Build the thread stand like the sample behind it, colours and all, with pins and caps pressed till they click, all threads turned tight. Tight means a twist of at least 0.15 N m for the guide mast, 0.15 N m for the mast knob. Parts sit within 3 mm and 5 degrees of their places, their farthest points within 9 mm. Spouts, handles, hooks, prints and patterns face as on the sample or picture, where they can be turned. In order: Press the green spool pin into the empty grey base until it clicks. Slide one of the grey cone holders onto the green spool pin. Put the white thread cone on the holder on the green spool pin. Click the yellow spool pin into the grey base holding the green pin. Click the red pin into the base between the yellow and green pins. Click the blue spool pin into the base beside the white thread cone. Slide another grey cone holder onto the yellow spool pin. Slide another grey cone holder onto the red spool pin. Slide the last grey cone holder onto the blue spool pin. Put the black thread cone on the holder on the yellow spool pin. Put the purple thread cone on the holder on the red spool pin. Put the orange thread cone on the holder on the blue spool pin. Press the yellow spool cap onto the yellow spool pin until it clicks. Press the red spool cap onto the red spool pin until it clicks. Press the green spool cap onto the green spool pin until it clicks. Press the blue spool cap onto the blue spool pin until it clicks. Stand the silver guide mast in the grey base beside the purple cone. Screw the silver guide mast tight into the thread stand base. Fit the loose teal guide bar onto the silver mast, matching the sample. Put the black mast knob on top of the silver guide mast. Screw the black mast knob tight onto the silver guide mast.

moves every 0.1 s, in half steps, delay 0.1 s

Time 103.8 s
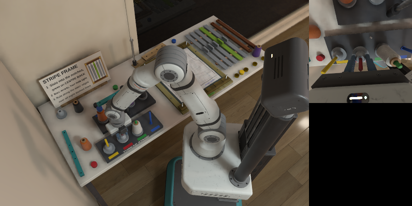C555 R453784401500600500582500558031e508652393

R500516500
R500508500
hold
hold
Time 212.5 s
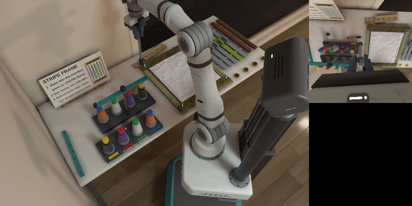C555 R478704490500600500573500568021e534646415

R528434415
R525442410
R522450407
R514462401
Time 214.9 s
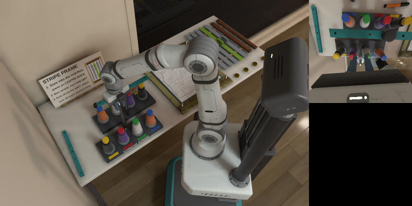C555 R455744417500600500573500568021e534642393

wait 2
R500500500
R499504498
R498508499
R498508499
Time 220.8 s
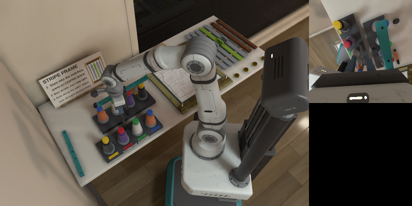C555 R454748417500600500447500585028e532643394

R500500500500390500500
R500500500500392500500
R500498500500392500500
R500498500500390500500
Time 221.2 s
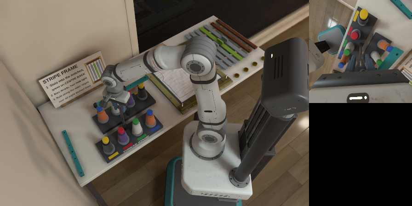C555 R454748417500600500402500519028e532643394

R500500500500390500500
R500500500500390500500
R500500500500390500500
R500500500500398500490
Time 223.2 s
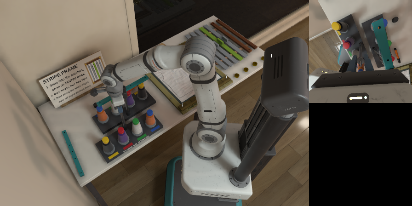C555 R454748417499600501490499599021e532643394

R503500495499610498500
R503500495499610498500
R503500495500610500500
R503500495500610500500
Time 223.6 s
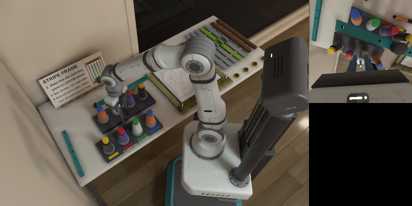C555 R454748417500600501567500575021e531643394

R502500493500610500500
R502500493500610500500
R502500493500608500500
R500500494498610501500
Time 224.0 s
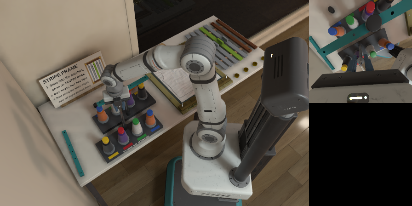C555 R454748417500600501600500501021e531643394

R500500494498610501500
R500500494500610500500
R501500496500610500500
R501500496500610500500
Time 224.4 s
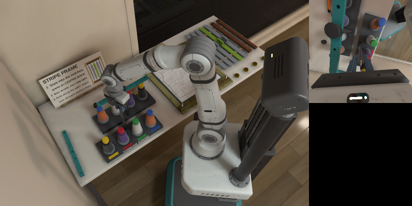C555 R454748417500600500569500427021e532643394

R499500496500610500500
R499500496500602500500
R499500496500564500500
hold
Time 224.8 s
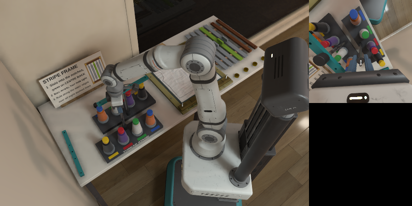C555 R454748417500600500505500400021e531643394

R499500496500502500497
R499500496500500500497
hold
hold
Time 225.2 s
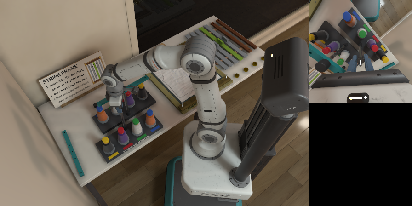C555 R454748417500600500495500400021e531643394

R499500496500498500500
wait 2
R499500498500500500500
hold
R499500498500500500497
R499500498500498500497
R500500500500500500497
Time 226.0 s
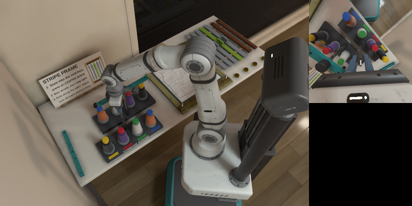C555 R454748417500600500494500400021e531643394

hold
hold
R500500500500498500497
R499500498500498500510
R499500498500500500507
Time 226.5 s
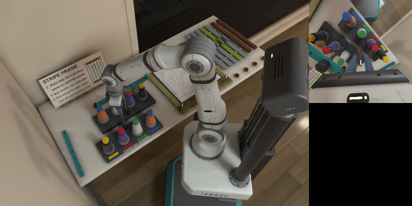C555 R454748417500600500494500400021e531643394

R499500496500490500500
R499500496500448500500
R499500496500408500500
R499500496500392500500
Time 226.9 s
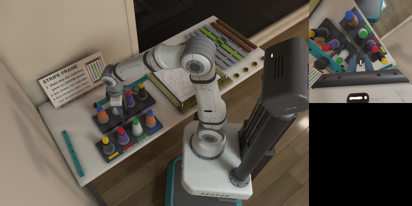C555 R454748417500600500510500401021e531643394

R499500496500390500500
R502498499498390501500
R502498501498390501500
R501500502500390500500
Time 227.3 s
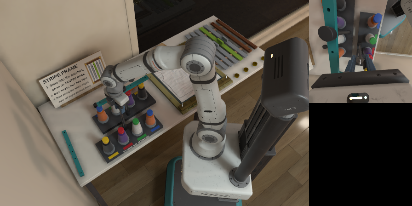C555 R454748417500600500580500440028e532643394

R500500500500390500500
R500500500500390500500
R500500500500390500500
R500500500500392500500
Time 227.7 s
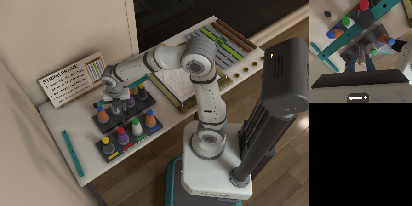C555 R454748417500600500596500528028e532643394

R500500500499392498500
R500500500499390498500
R500500500500390500500
R500498500498390501500
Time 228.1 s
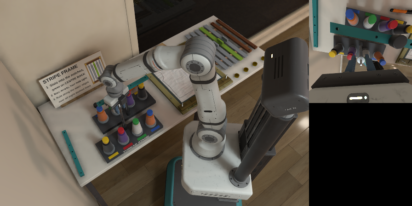C555 R454748417500600500553500585028e531643394

R500498500498390501500
R500500500500390500500
R500500500500390500500
R500500500500390500500
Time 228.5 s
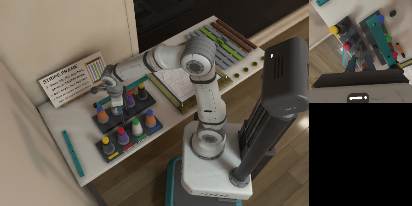C555 R454748417500600500463500593028e532643394

R500500500500392500500
R500500500500392500500
R500500500500390500500
R500500500500390500500
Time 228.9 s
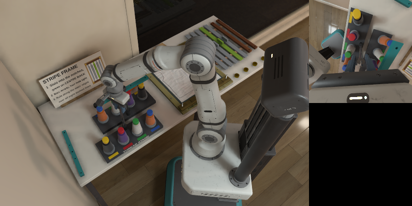C555 R454748417500600500407500536028e531643394

R500500500498390501500
R500498500498390501500
R500498500500390500500
R500500500500390500500
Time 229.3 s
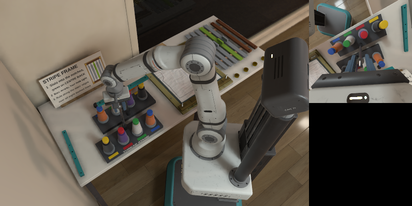C555 R454748417500600500410500456028e531643394

R500500500500402500490
R501500502500440500500
R502500499500488500500
R502500499500546500500
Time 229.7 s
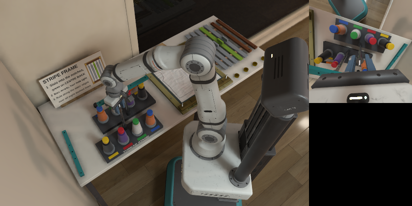C555 R454748417500600500448500414024e531643394

R499500496500590500500
R499500496500608500500
R499500498500612500497
R499500498500612500497
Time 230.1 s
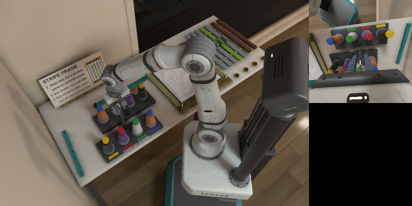C555 R454748417500600500407500462021e531643394

R499500498500612500497
R501500498500610500497
R501500498500610500497
R501500498500610500500
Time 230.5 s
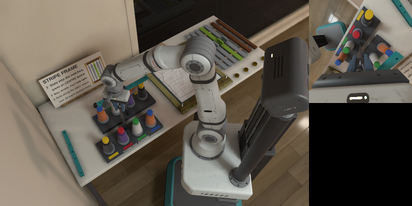C555 R454748417500600500410500543021e532643394

R501500498502610499500
R501500498502610499500
R501500498500610500500
R503500497500610500500
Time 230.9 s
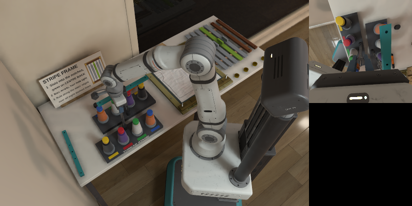C555 R454748417500600501461499592021e531643394

R503500495500610500500
R503500495500610500500
R503500495500610500500
R503500495500610500500
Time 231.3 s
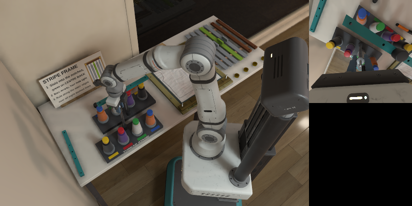C555 R454748417500600501551500586021e532643394

R503500495498610501500
R503500495498610501500
R501500496500610500500
R501500496499610498500
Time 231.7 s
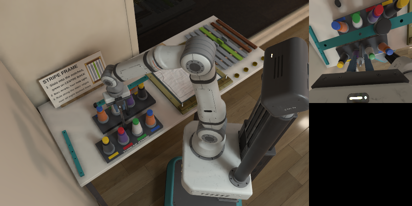C555 R454748417499600500598500520021e532643394

R501500496500610500500
R501500496500610500500
R501500496500610500500
R501500496500610500500
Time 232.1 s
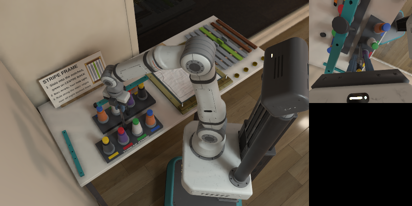C555 R454748417500600500581500442021e531643394

R501500496500610500500
R501500496500610500500
R501500496500600500500
R501500496500560500500
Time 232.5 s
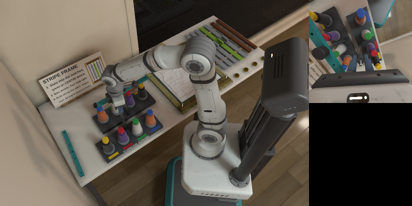C555 R454748417500600500522500402021e531643394

R501500496500520500500
hold
R501500496500500500500
hold
R499500498
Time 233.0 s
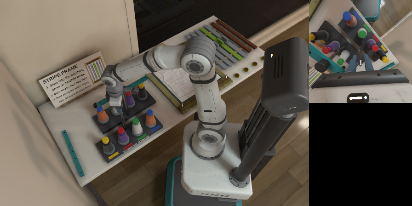C555 R454748417500600500495500400021e531643394

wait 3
R500500500500500500500
hold
R500500500500500500497
R500500500500500500497
R500500500500500500507
R499500498
R501500496
R501500496500468500500
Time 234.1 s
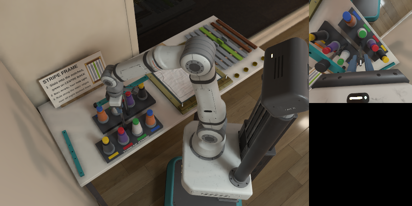C555 R454748417500600500495500400024e531643394

R500498500500422500500
R500498500500396500500
R500500500500392500500
R500500500498392501500
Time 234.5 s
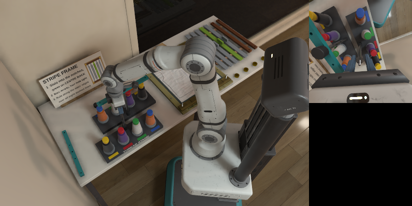C555 R454748417500600500551500414028e532643394

R500500500498390499500
R500500500500390500500
R500500500500390500500
R502500499500390500500
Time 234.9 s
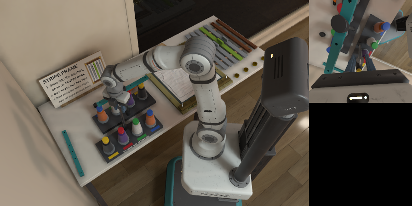C555 R454748417500600500598500479028e531643394

R500500500500390500500
R500500500500390500500
R500498500500390500500
R501500502500392500500
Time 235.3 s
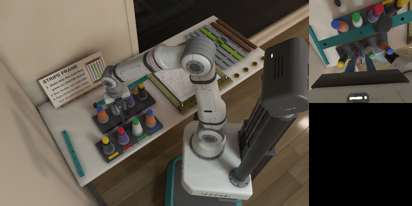C555 R454748417500600500581500558028e532643394

R500500500499392498500
R500500500499390498500
R500500500498390501500
R500500500498390501500
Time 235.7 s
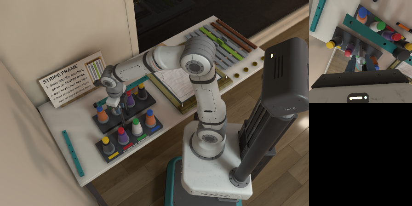C555 R454748417500600500512500599028e531643394

R500498500500390500500
R500500500500390500500
R500500500500390500500
R500500500500390500500
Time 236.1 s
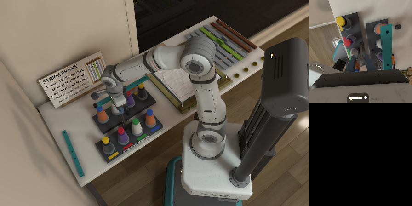C555 R454748417500600500443500582028e531643394

R500500500500390500500
R500500500500392500500
R500498500498392501500
R500498500498390501500
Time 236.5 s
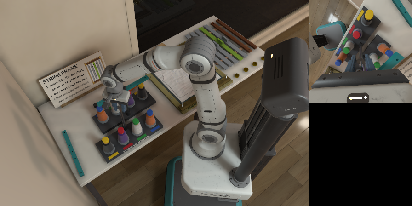C555 R454748417500600500400500504028e531643394

R502500499500390500500
R502500499500390500500
R500500500500392500490
R499500502500422500500
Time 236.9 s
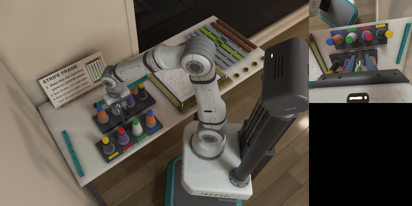C555 R454748417500600500430500429028e531643394

R500500500
R500500500500524500500
R500500500500576500500
R499500498500604500500
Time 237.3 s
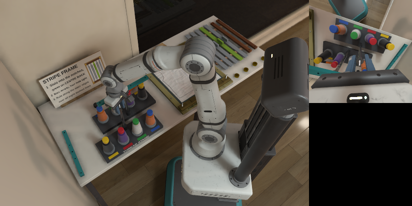C555 R454748417500600500435500424021e531643394

R499500496500610500500
R499500498501610502500
R499500498500610500497
R501500498500610500500
